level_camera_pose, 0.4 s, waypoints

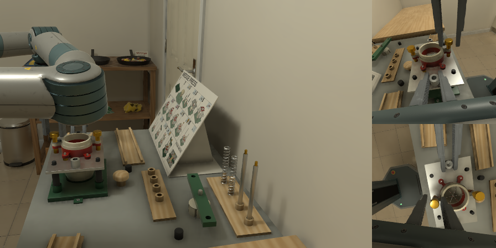R -368 364 878, -3 100 5, 100 4 -7, 37. L -331 409 976, 20 56 -80, -97 0 -24, 24. Base. Camera 1326, 1 35 94, 100 -4 0
R408591470497600505600504493037 L417602494520556420403500476024 B500500500

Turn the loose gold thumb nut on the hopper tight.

R408590470497600506600504493037 L417602495520556420403501476014
